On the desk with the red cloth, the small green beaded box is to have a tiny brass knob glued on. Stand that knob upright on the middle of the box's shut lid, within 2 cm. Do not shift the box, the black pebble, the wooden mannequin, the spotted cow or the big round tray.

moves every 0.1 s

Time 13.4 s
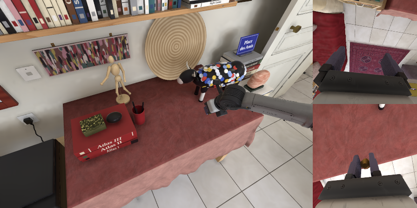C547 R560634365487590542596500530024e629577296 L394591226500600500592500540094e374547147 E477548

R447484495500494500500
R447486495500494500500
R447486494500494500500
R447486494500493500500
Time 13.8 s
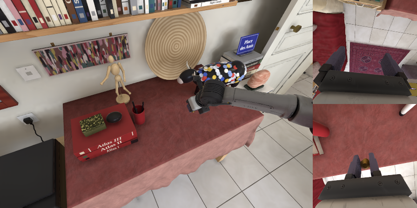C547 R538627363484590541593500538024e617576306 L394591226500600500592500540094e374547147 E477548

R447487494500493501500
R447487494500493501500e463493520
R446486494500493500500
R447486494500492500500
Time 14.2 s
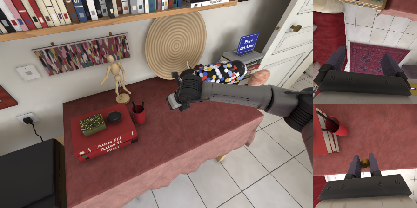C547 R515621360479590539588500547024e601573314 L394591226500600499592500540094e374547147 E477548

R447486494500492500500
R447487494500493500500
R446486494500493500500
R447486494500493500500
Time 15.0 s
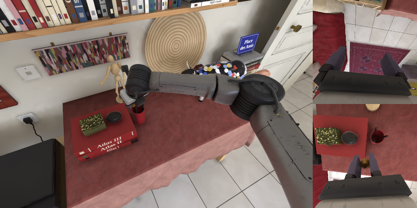C547 R473611355472590534577500564024e563569321 L394591226500600499592500540094e374547147 E477548

R447487494500493500500
R446491494501494500500
R446495493501495500500
R446502493500495500500
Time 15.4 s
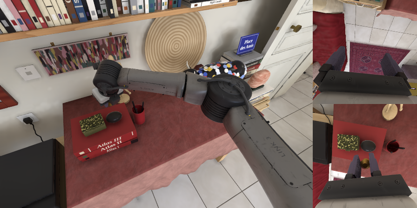C547 R447606352469590531570500572024e540567317 L394591226500600499592500540094e374547147 E477548

R448510494500495501500
R455521495501496501500
R465530496501498500500
R476535498
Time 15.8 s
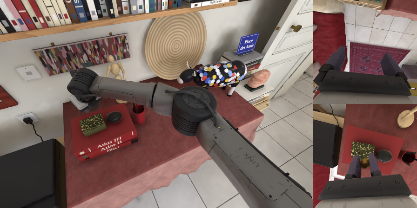C547 R428614349467590529566500575024e520572309 L394591226500600499592500540094e374547147 E477548

R485535499
R493531500
R497526501
R499520501
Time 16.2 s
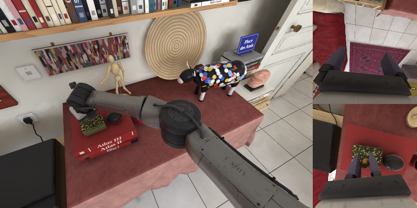C547 R423627349467590529566499575024e514579305 L394591226500600500592500540094e374547147 E477548

R500513500
R500507500
hold
hold
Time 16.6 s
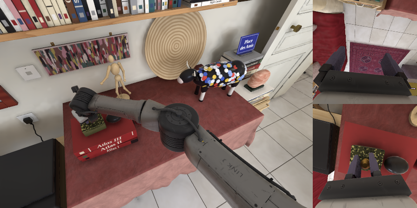C547 R423630349467590529566499575024e514581305 L394591226500600500592500540094e374547147 E477548

hold
R500500500
R500502501
R500504501
R500505501
R500505501
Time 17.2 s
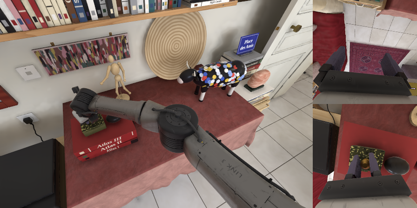C547 R423632349467590529566500575024e513582305 L394591226500600500592500540094e374547147 E477548

R500505501
R500505501
R500505500
R500505500
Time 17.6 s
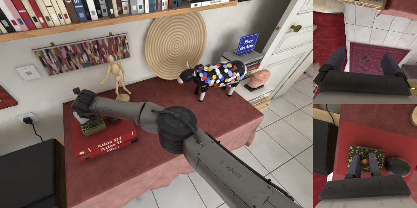C547 R423634350467590529566499575024e513583304 L394591226500600500592500540094e374547147 E477548

R500500500
hold
hold
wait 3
R500500499500500500518
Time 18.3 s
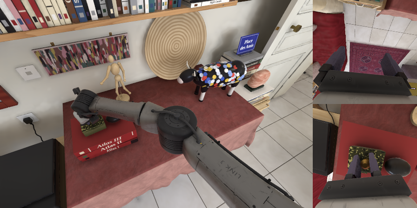C547 R423633350467590529566499575024e513583304 L394591226500600500592500540094e374547147 E477548

hold
R500500500
hold
hold
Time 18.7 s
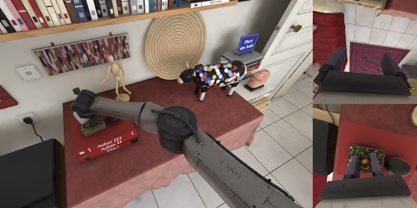C547 R423633350467590529566499575029e513583304 L394591226500600500592500540094e374547147 E477548

hold
hold
hold
R502495498500500500540
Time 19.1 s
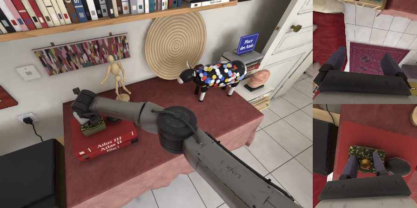C547 R423633349467590529566500575042e513583304 L394591226500600500592500540094e374547147 E477548

R505486495500500500540
R509474493500500500540
R513465490500500500540
R515460487500500500540
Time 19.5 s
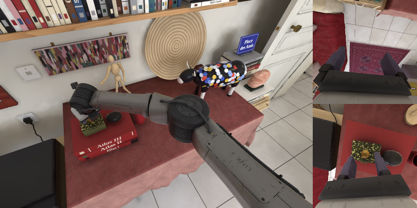C547 R426624347467590530566499575049e520577309 L394591226500600500592500540094e374547147 E477548

R515461487499500500540
R513465488499500500537
R510471491
R507480493
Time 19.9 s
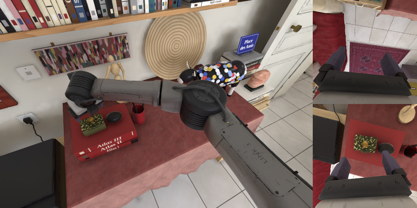C547 R432609342467590529566500575085e528568313 L394591227500600500592500540094e374547147 E477548

R503491497
hold
hold
hold
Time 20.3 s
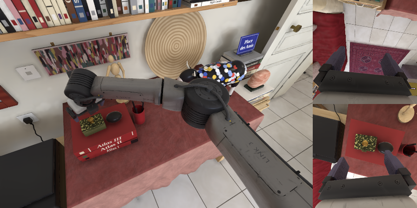C547 R433607341467590529566500575094e529567313 L394591226500600500592500540094e374547147 E477548

R500500500
hold
hold
hold
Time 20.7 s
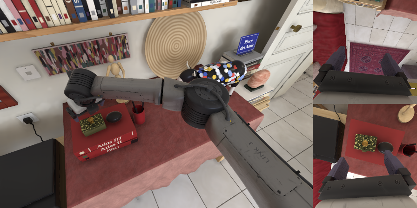C547 R433607341467590529566500575094e529567313 L394591226500600500592500540094e374547147 E477548

hold
hold
hold
hold
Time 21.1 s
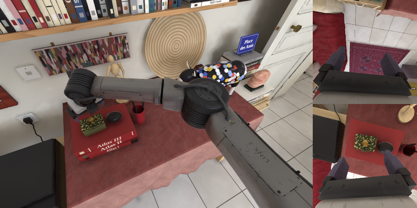C547 R433607341467590529566500575094e529567313 L394591226500600500592500540094e374547147 E477548

done
